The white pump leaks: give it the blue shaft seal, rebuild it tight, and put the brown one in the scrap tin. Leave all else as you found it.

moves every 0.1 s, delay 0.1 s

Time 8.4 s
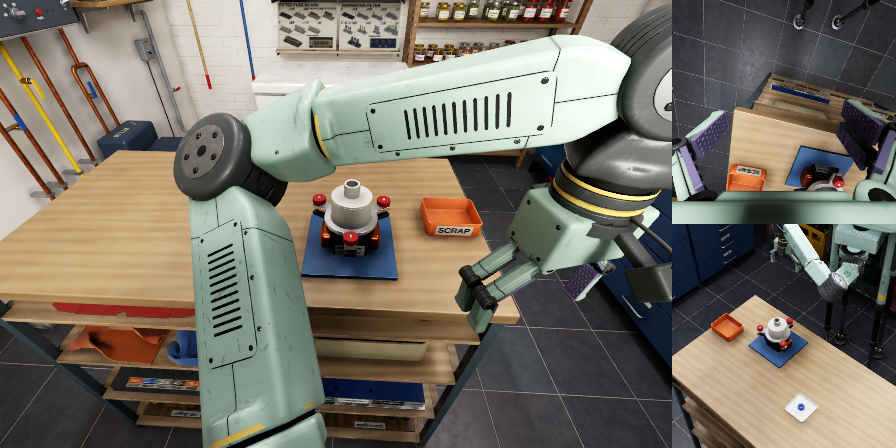C540 R554573302500600500402500479120e473544325

hold
R496500504500502500500
R490500511500505500500e488504498
R481500521500510500500e476504493
R472499530500516500460e466504488
R466498536500520500460e460500481
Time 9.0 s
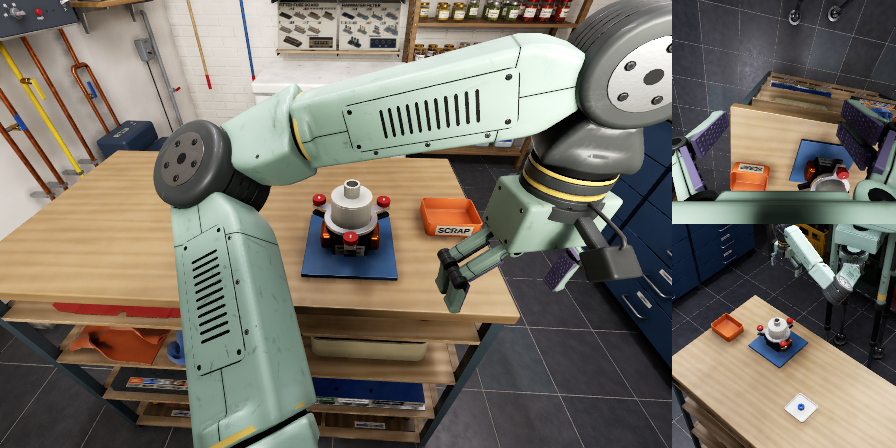C540 R548573308500600500400500490119e467545324

R465497538500522500460e460495476
R465496538500522500460e467498479
R463496540501523501460e470497479
R463496540501523501460e475495479
R463495540501523501460e479494480
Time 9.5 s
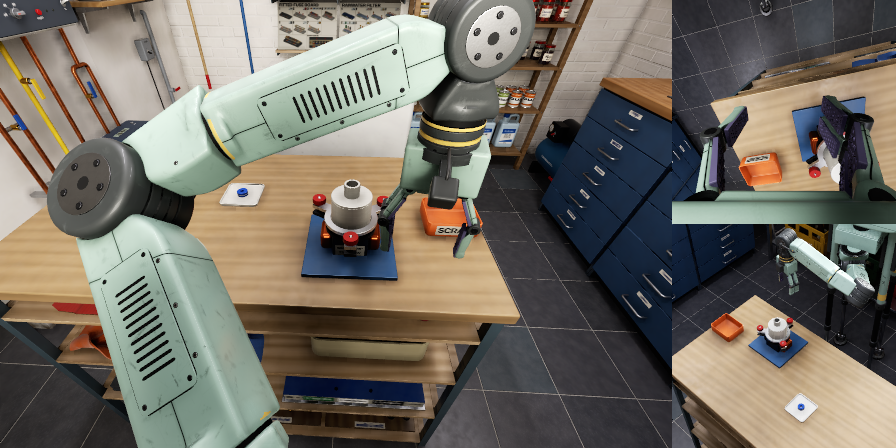C540 R529572329500600500405500531080e448545313

R464495539501521500460e484500486
R464496539501520500466e488505492
R468499535500517501500e491500492
R474503529501511501500e493499493
R484505518501506501500e495503497
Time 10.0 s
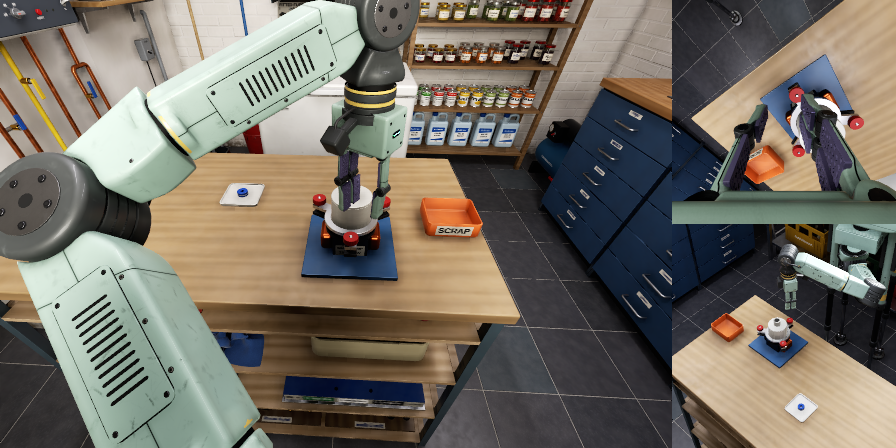C540 R510570349500600499422501562034e440545306

R494507507e498505500
R500505502e499502500
hold
R501500500
hold
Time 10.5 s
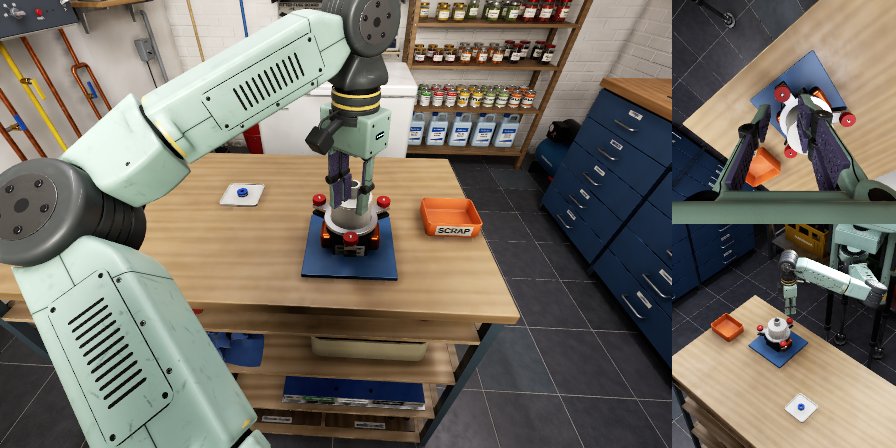C540 R507573352500600500424500565032e438546306

hold
R501504499500503500500
R501511498500509499500
R501518498500511499500
R501521499500509500500
R501521500
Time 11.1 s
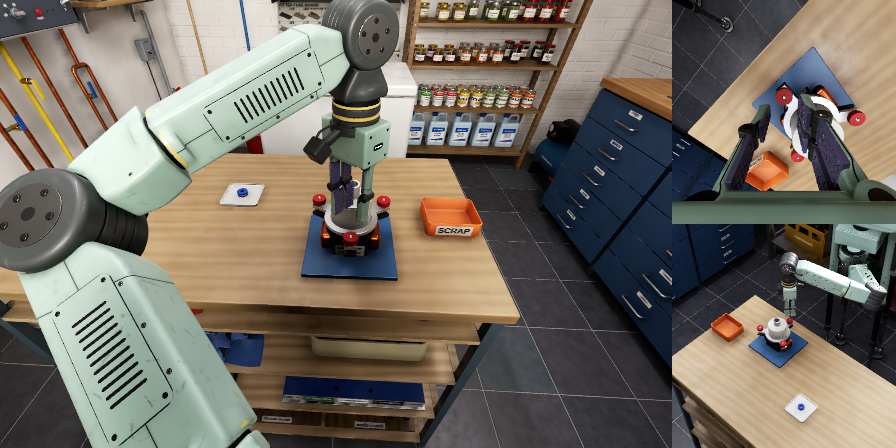C540 R508577351500600500431500572032e437550306

R500522500500502500500
R499521500e494505496
R500521500e494496492
R500517500e496494493
R500512500500500500485
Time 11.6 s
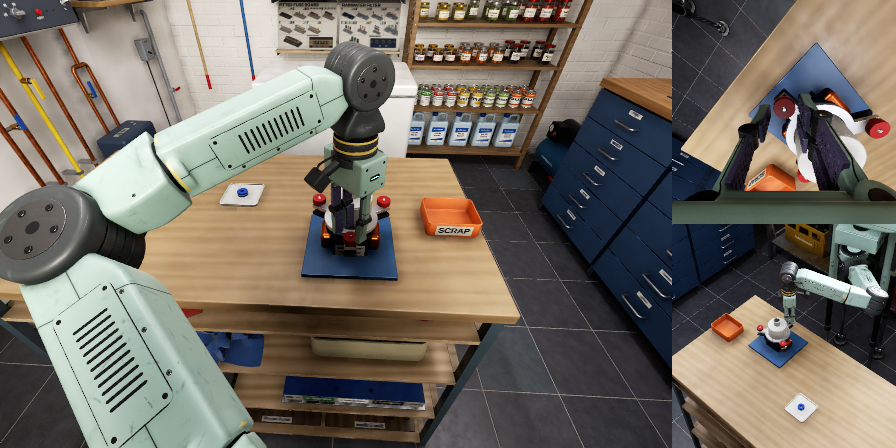C540 R508588351500600500434500575032e435554306

R500506500500499500500
R500503500500498500500
R500501499500498500500
hold
hold
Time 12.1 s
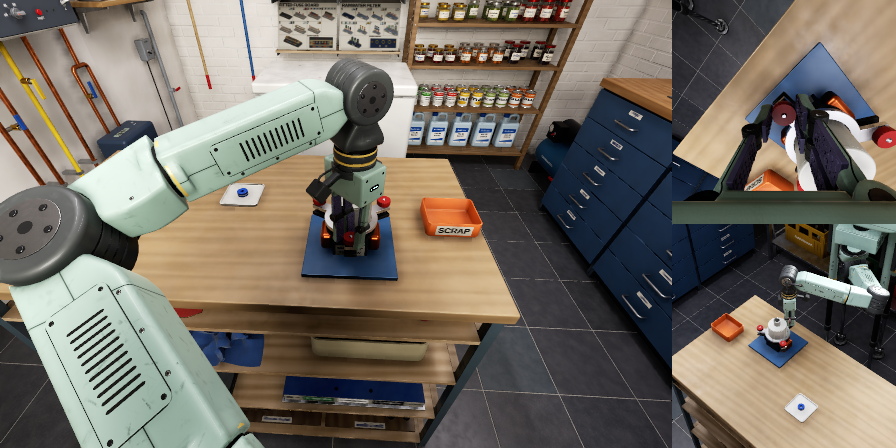C540 R508592351500600500433500574027e434553305

R500500499500475500500
R500500499500450500500
R501500499500439500500e501476488
R501501499500439500500
R501501499500440500500e501488494
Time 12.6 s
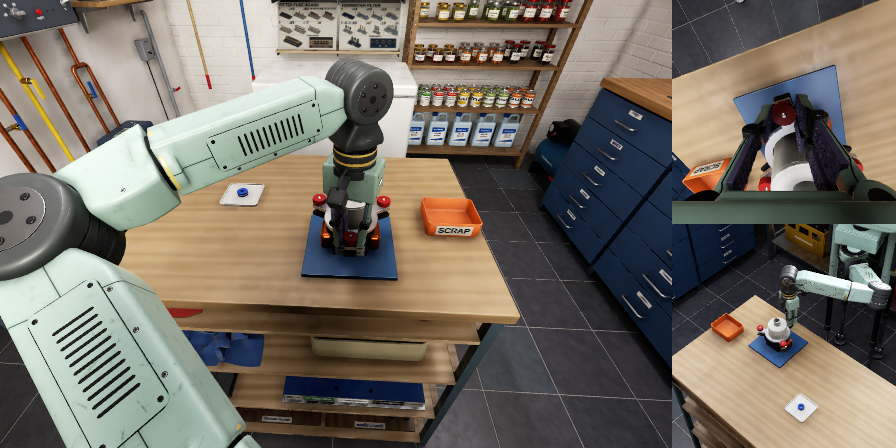C540 R508592351500600500403500526026e434547302

R501500499500440499500e499501500
R501500499500440499500e500501500
R501500499500440499500e500503501
R501500500500439499500e500500500
R502500500500439499500e500501501
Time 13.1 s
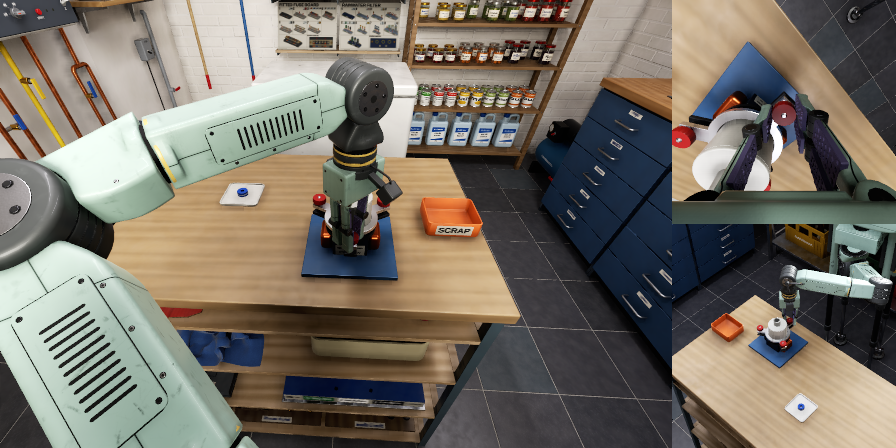C540 R508592351499600500434500425026e435544300

R502500500500439499500e500500500
R502500500500439499500e500499499
R501500500501440499500e499502500
R501500500501441500500e499500499
R501500501500439500500e500502501
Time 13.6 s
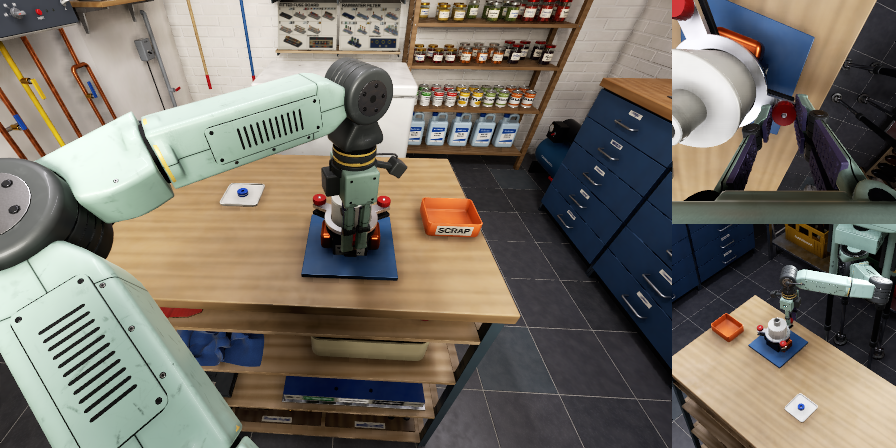C540 R507592351500600500538500407026e434544300

R501500501500439500500e500500500
R501500501501439500500e500499500
R501500501501439500500e499501500
R501500501501440500500e500498499
R501500501500440500500e500500500
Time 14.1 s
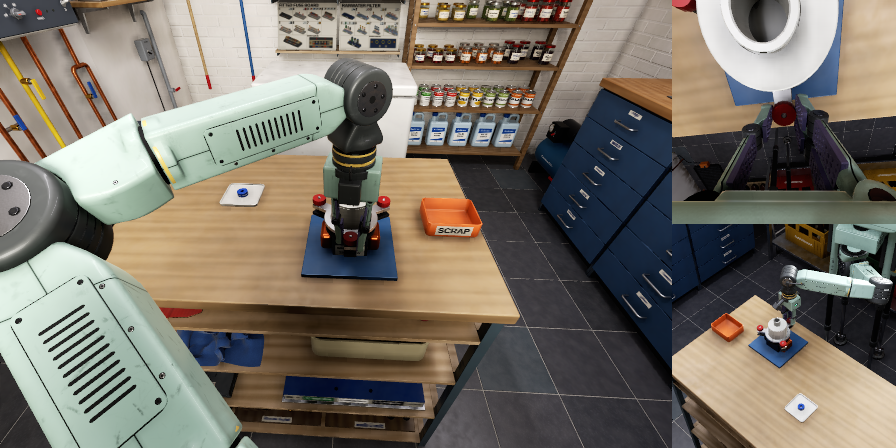C540 R508592351500600500600500494026e434544300

R501500501500439500500e501497499
R500500501500440500500e500500500
R500500501500440500500e500501501
R500500500500441500500e501499500
R500500500500439500500
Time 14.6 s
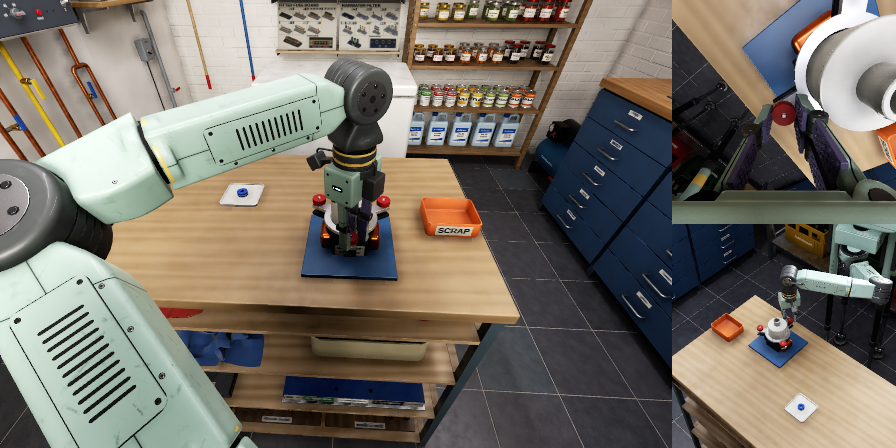C540 R508592351500600500550500587026e434544300

R500500500500443500500e501494497
R500501500500464500500e499504502
R500501500500487500500
hold
hold
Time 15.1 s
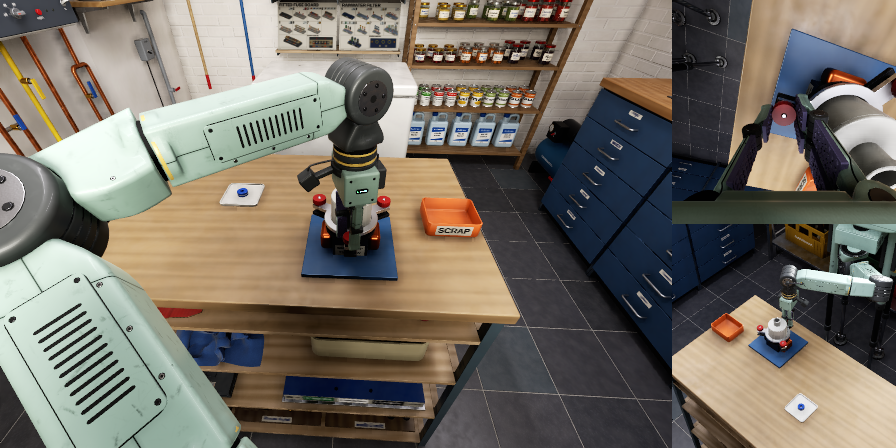C540 R508592351500600500476500597026e435542299

R500501500500506500510
R500501500500515500506
R500500500500534500500
R500499500500551500500e498522511
R500500500500558500500
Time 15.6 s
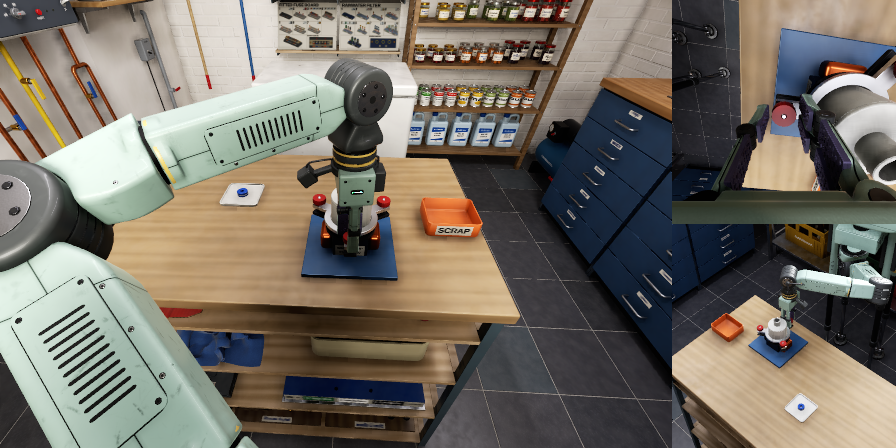C540 R508592351500600500501500600036e434545301

R499501500500560500500e499515507
R500500500500561500500e499507503
R500500500501561500500e500502501
R500500500501560500500e500502501
R500500500500561500500e501496499
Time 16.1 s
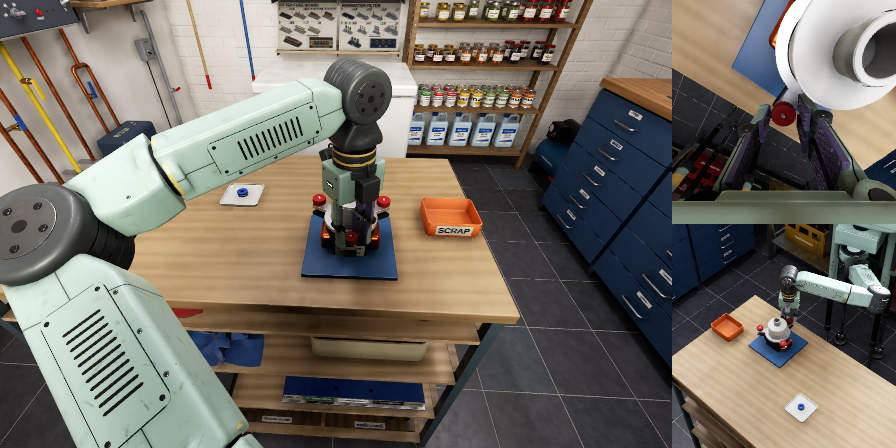C540 R508592351500600500590500544032e434552304

R500500500500560500500
R500500500500560500500e500500500
R500500500500560500500e500498499
R500499500501559500500e500496498
R501500500500560500500e500502501
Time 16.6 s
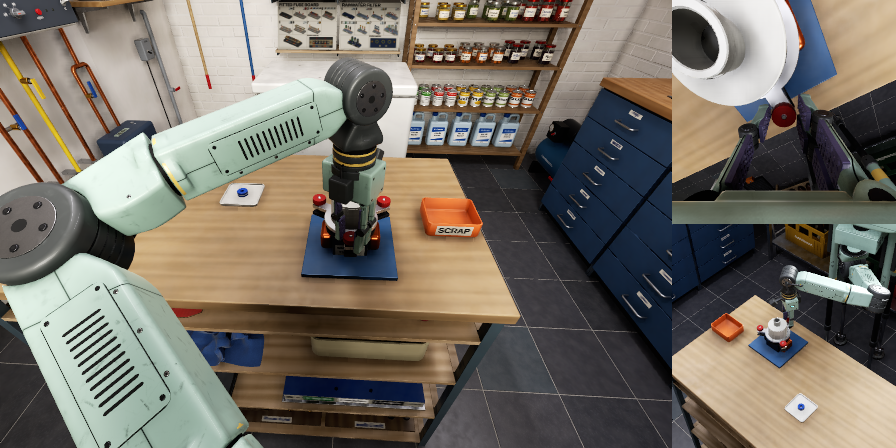C540 R508592351500600500578500437032e434552304

R500501500500561500500e500500500
R500500501500560500500e500498499
R500500500500560500500e500499500
R501500500500561500500e500501501
R500500500500560500500e500502501
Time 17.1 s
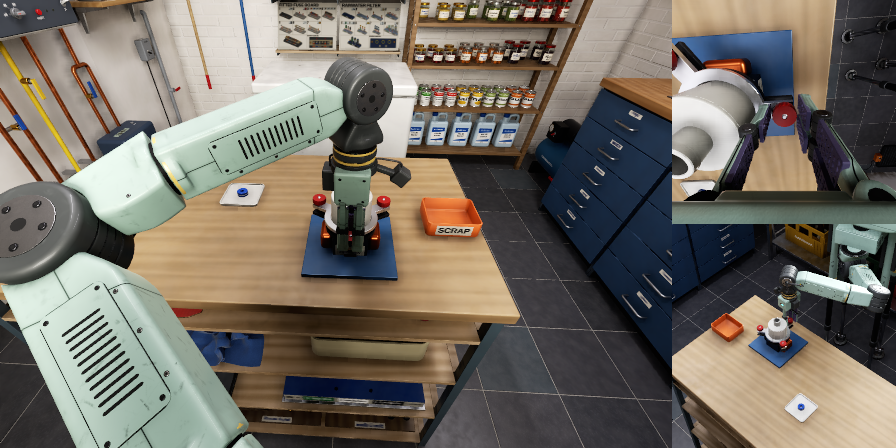C540 R508592351500600500477500403032e434552304

R500500500500561500500e499498498
R500500500500561500500e500501500
R500500500500560500500e500500500
R500500500500557500485e500502501
R500500500500539500500
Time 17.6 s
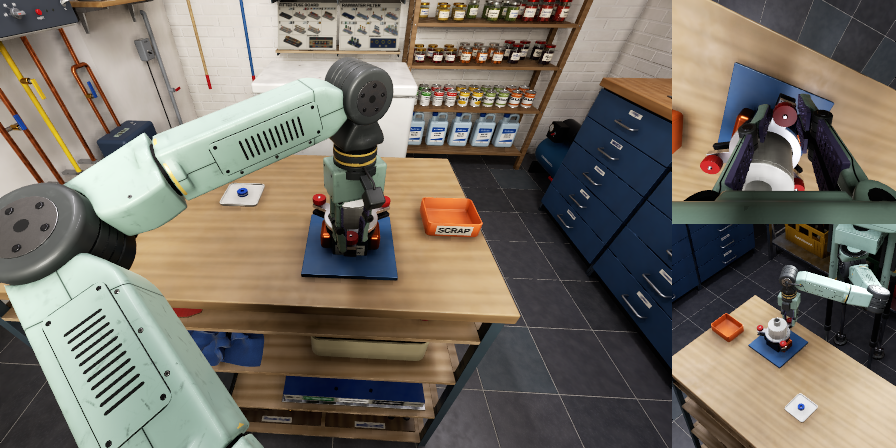C540 R508592351500600500403500478032e434552304

R500500500500514500500
R500500500500481500500
R500500500500454500500
R500500500500441500500
R501500500500440500500
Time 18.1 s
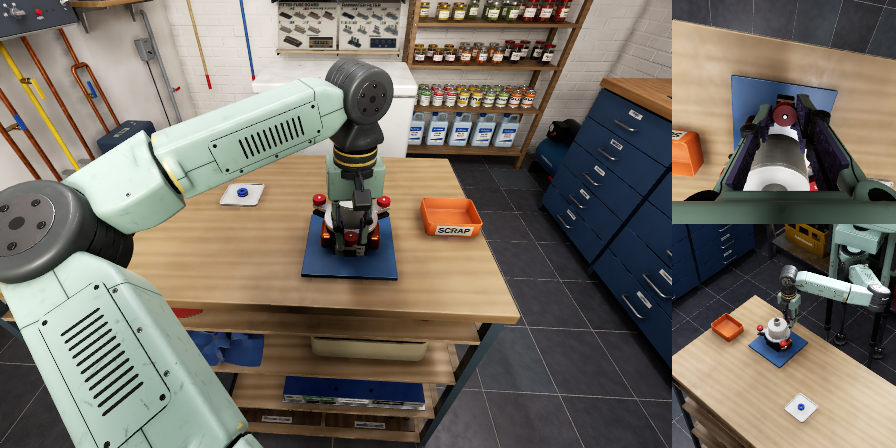C540 R508592351500600500402500479027e434550303

R501500500500440500500e501486493
R501500500500440500500e501493496
R501499500500439500500e500498499
R501499500500440500500e499502500
R501499500500439500500e499501500
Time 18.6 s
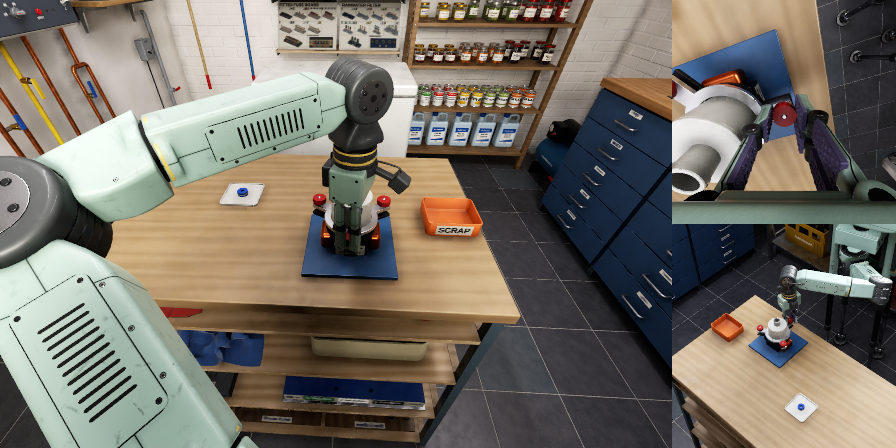C540 R508592351500600500476500403026e435543300

R501499500500440500500e499503501
R501499500500439500500e499502501
R501499500500440500500e500498499
R501499500500440500500e500500500
R501499500500439500500e500498499
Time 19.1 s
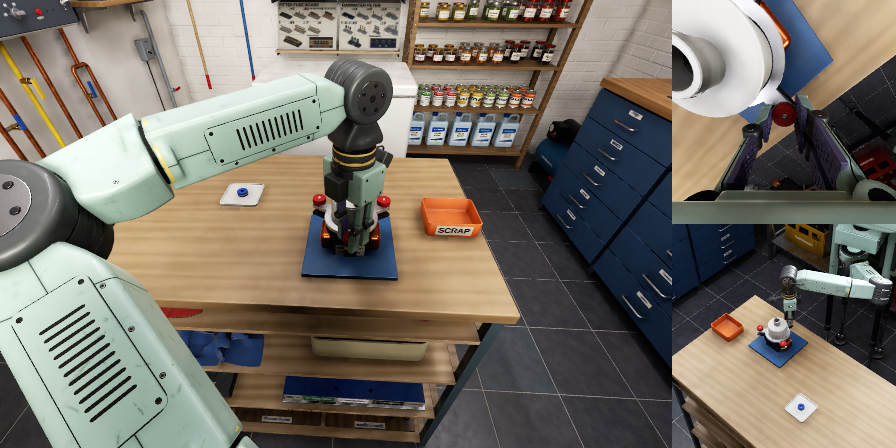C540 R508592351500600500577500436026e435544300

R501499500500440500500e500501501
R501499500500439500500e500499500
R501499500500439500500e501499500
R501500500500439500500e501499500
R501499500500439500500e501497499
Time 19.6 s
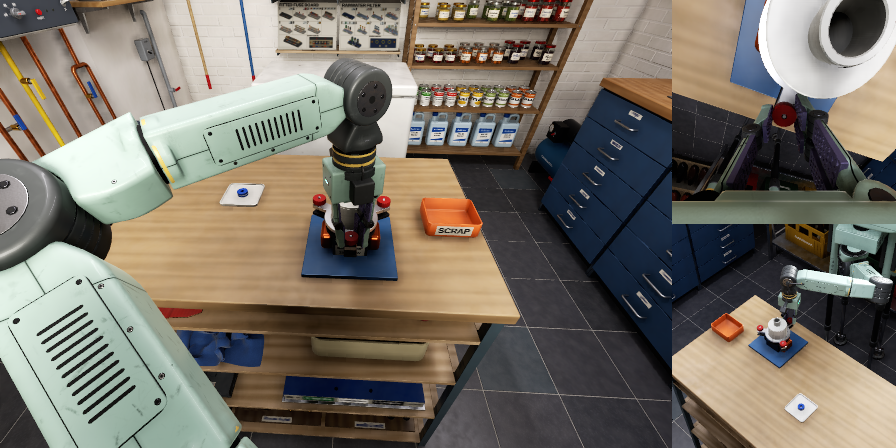C540 R508592351500600500591500542026e434544300

R501499500500441500500e501500501
R501499500500440500500e502495499
R501499500500443500500e502492497
R501500500500464500500
R501500500500487500500
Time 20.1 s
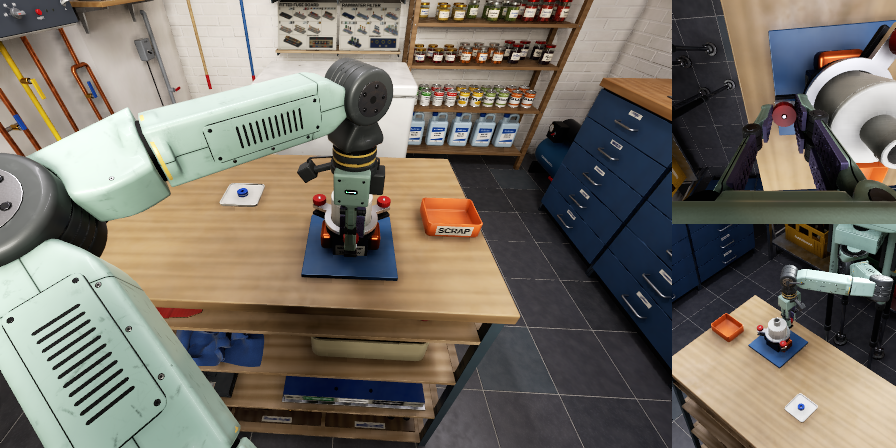C540 R508592351500600500503500600026e435542299

hold
hold
R500500500500506500510
R500500500500515500506e499509505
R501499500500534500500
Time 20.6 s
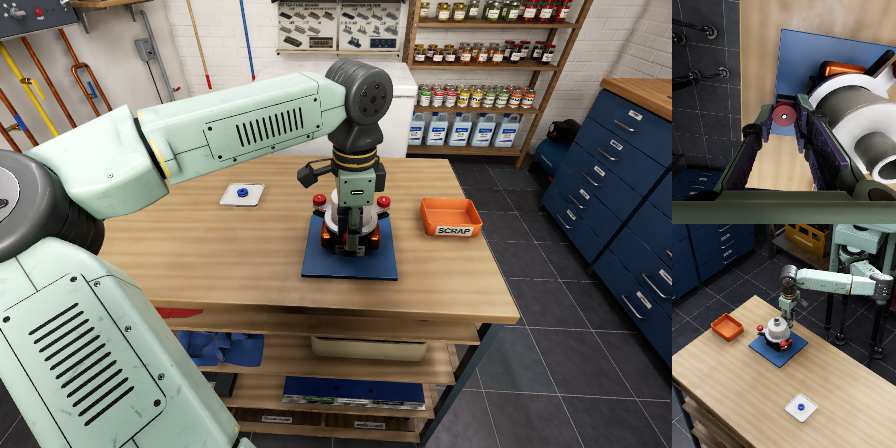C540 R508592351500600500494500600026e435541298

R500500500500551500500
R500500500500559500500
R499500500500560500500
R500500500500560500500e500512506
R500501501500560501500e501504503
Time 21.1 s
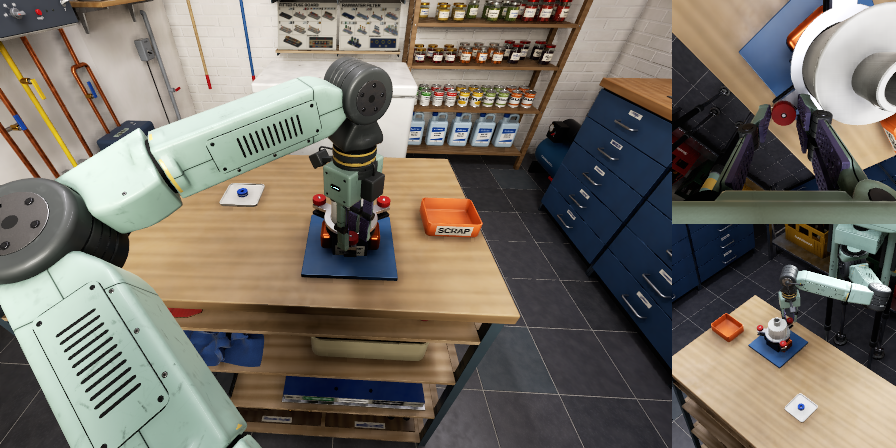C540 R508591351501600500574500568032e434551303

R500500500501561501500e501498500
R500500500500561500500e500500500
R499500500500561500500e500500500
R500500501500561500500e500498499
R500500500500561500500e500500500
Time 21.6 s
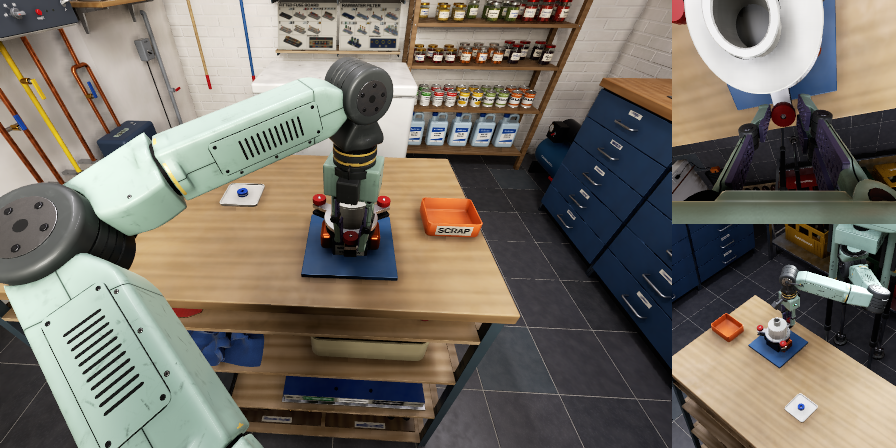C540 R508592351500600500593500464032e434552304

R500500500500561500500e500501500
R500500500500561500500e500502501
R500500500500561500500e500497499
R501500500500561500500e500502501
R500500500500560500500e500500500
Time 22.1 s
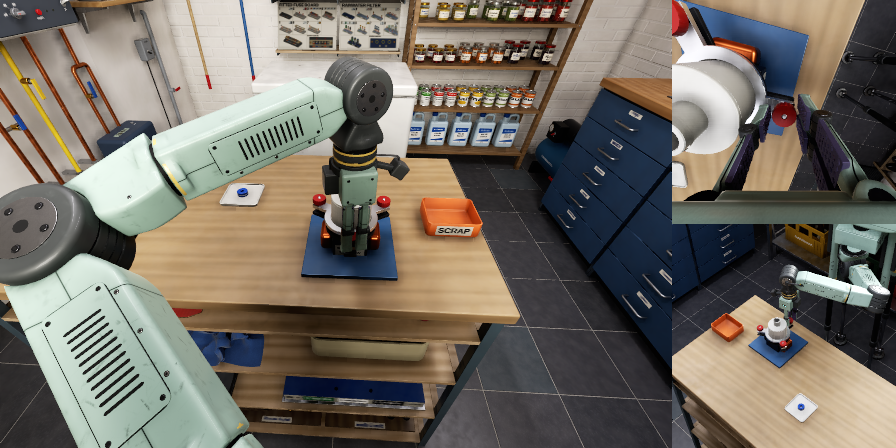C540 R508592351500600500506500400032e434552304

R500500500500560500500e500501500
R500500500500561500500e500497499
R501500500500561500500e500502501
R500500500500560500500e500500500
R500500500500560500500e500499499
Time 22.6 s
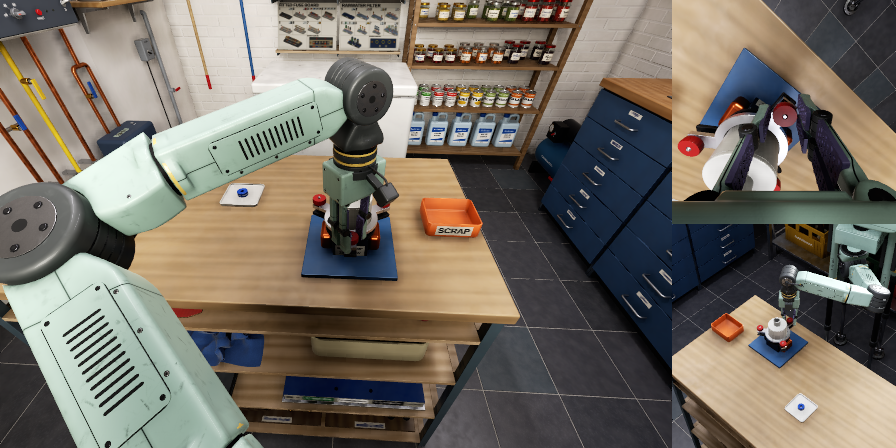C540 R508592351500600500413500451032e434552304

R500500500500558500485e500497499
R500500500500539500500
R500500500500513500500
R501500500500481500500
R501500500500454500500
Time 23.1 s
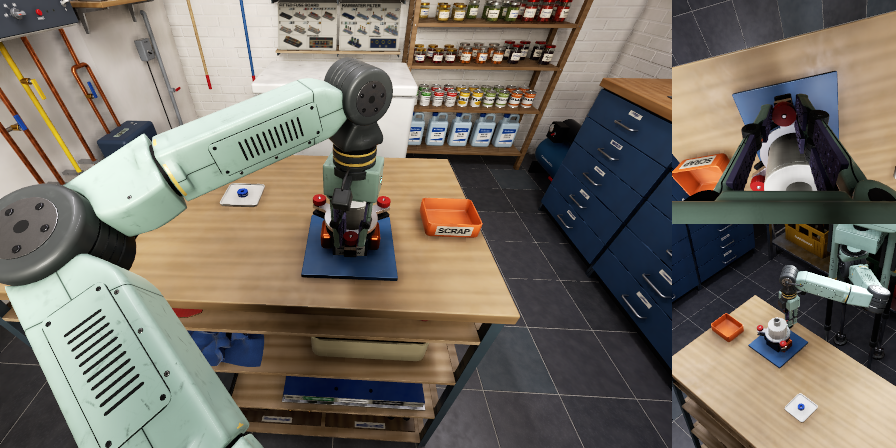C540 R508592351500600500404500527027e434553304

R501500500500441500500e502475488
R501500500500439500500e503477489
R501500500500439500500e502489495
R501500500500439500500e500502501
R501500500500439500500e500501501
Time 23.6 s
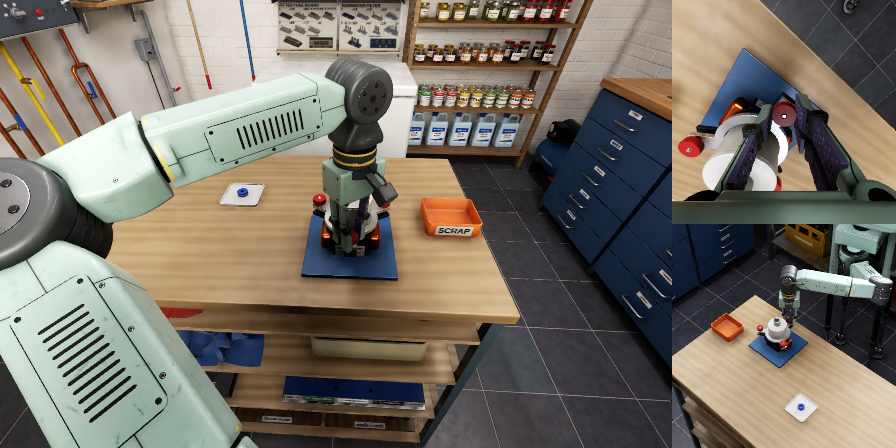C540 R508592351500600500425500434026e435543300

R501500500500439500500e500501501
R501500500500439500500e500500500
R501500500500438500500e501499500
R501500500500440500500e500501501
R501500500500440500500e500498499
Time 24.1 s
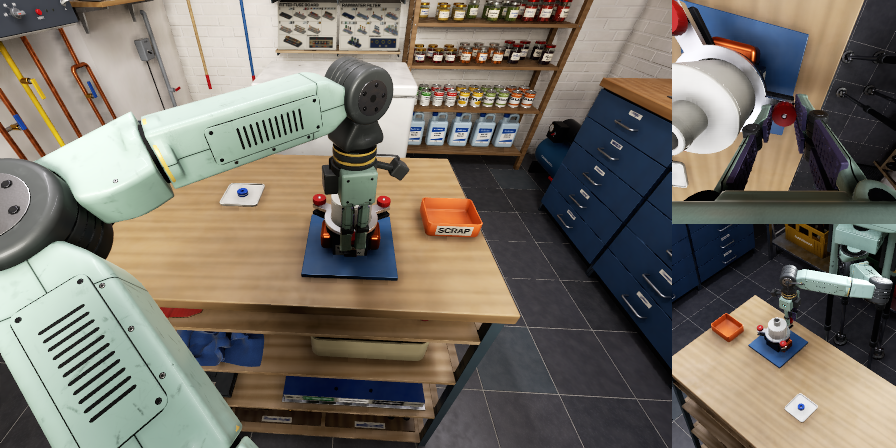C540 R508591351500600500528500404026e435544300

R501500500500440500500e500500500
R501500500500438500500e500499499
R501500500500439500500e500500500
R501500500500439500500e499501500
R501500500500439500500e500500500
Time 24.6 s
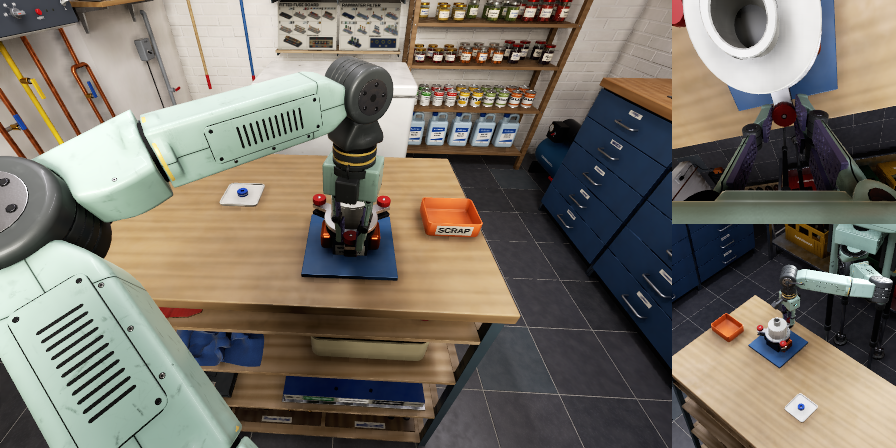C540 R508591351500600500599500483026e435543300

R501500500500439500500e500502501
R501500500500439500500e500502501
R501500500500439500500e500499500
R501500500500440500500e500500501
R501500500500444500500e501497499
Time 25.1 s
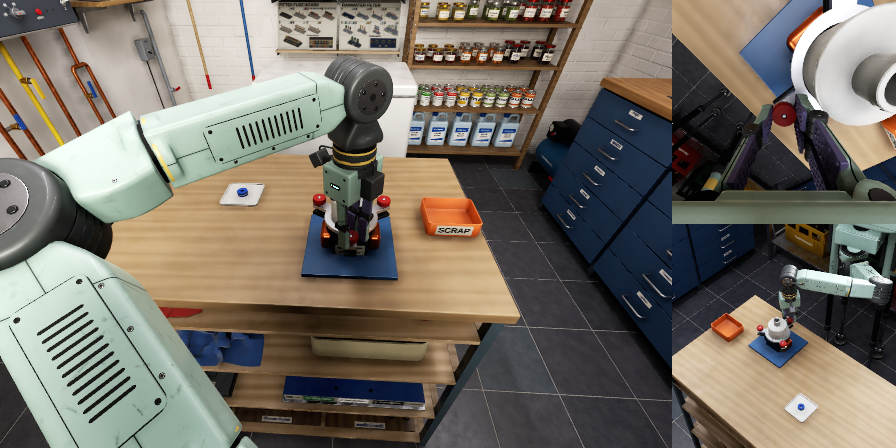C540 R508591351500600500557500582026e435543300

R501500500500465500500
R500500500500487500500
hold
hold
R501500500500506500510
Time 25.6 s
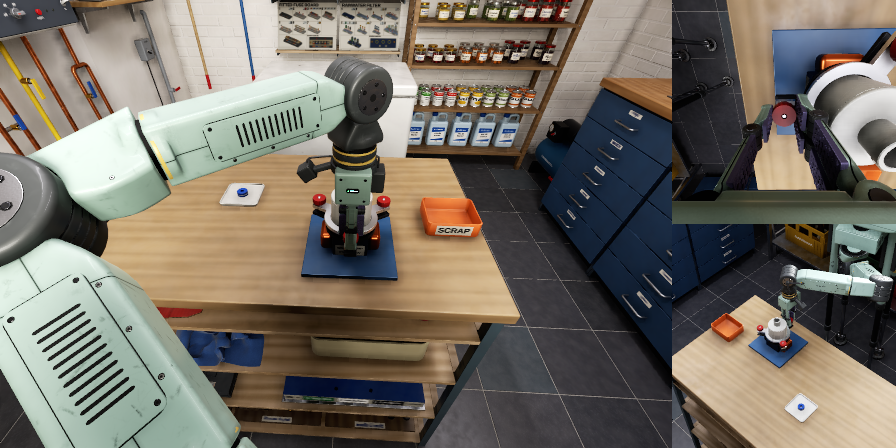C540 R508591351500600500506500600026e435542299

R501500500500515500506
R501500500500534500500e498517509
R500500500500551500500
R499500500500559500500
R499500500500561500500e499514506
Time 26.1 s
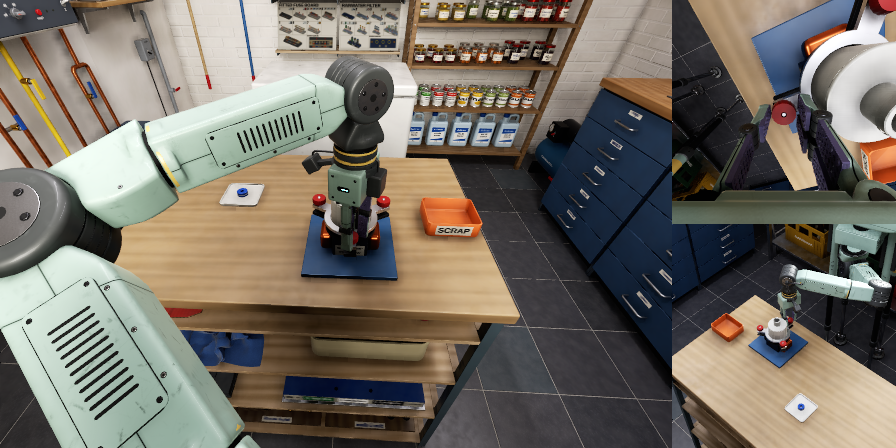C540 R508591351500600500550500586032e434548302

R500500500500561500500e500508504
R500500501501560500500e501498500
R500500500501561500500
R500500500500561501500e500499500
R500501500500561500500e501499500
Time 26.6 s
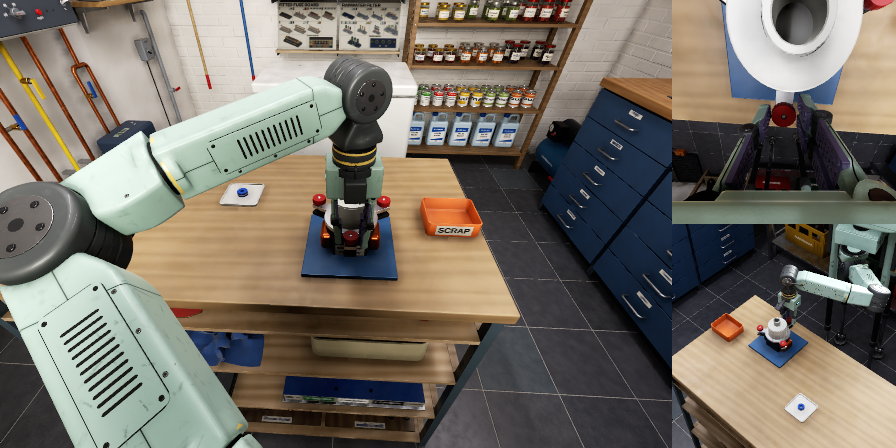C540 R508591351500600500600500492032e434553304

R500500500500560500500e500496498
R500500500500560500500e500502501
R500499500500561500500e501500501
R500500500500561500500e500500500
R500500500500561500500e500499500
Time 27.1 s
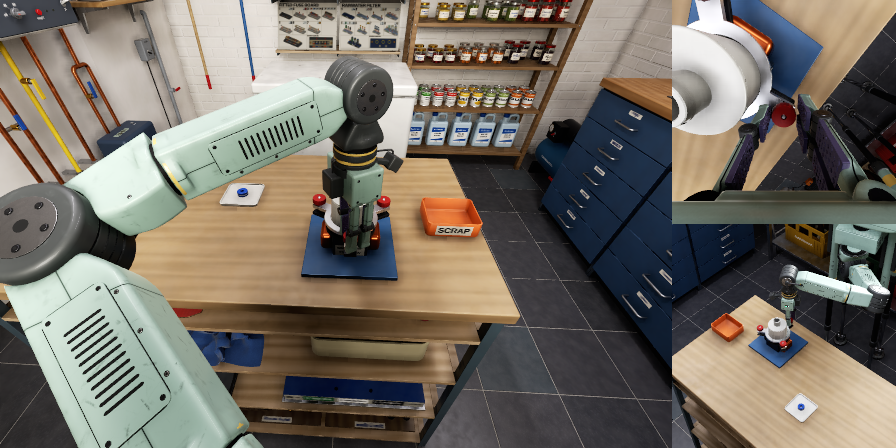C540 R508591351500600500536500407032e434552304

R500500500500560500500e500500500
R501500500500560500500e500502501
R500500500500562500500e500498499
R500500500500562500500e500500500
R500500500500561500500e500499499
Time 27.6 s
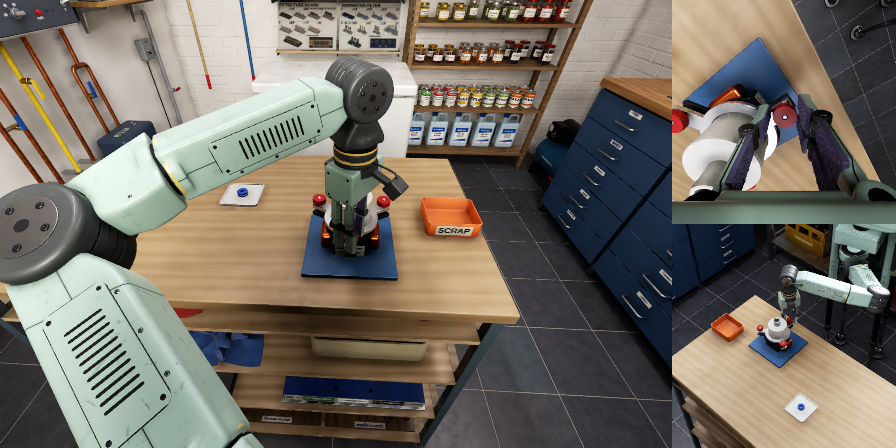C540 R508591351500600500431500428032e434552304

R501500500500561500500e500502501
R500500500500560500500e500498499
R500500500500558500485e499503501
R500500500500539500500
R500500500500514500500
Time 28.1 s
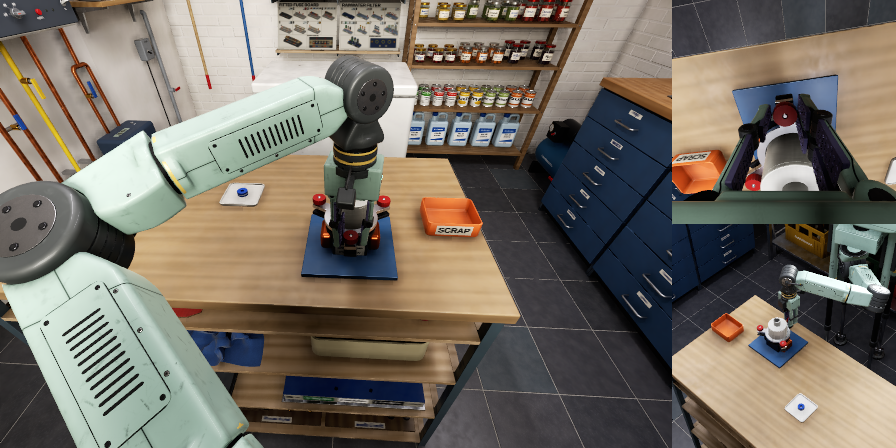C540 R508591351500600500404500530031e434552304

R501500500500481500500
R501500500500454500500
R501500500500442500500
R501500500500438500500e503473487
R501500500500438500500e502483492
